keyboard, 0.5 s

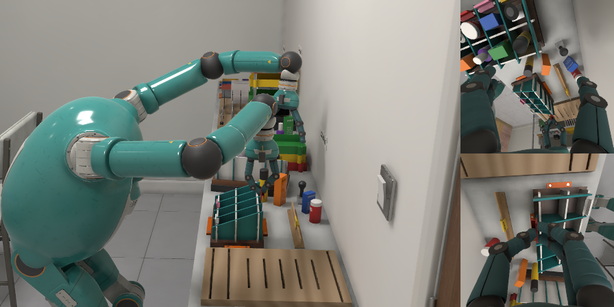R 99 616 1481, 1 100 0, -100 1 0, 0, tips 0 -8 145, 12 6 146, -12 6 146. L 180 552 1782, -9 98 -16, 86 -1 -51, 126, tips 0 75 145, 12 -74 147, -12 -74 146. Base. Camera 754, 1 33 94, 100 -2 0

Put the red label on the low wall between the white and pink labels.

R> a100 f25 w29
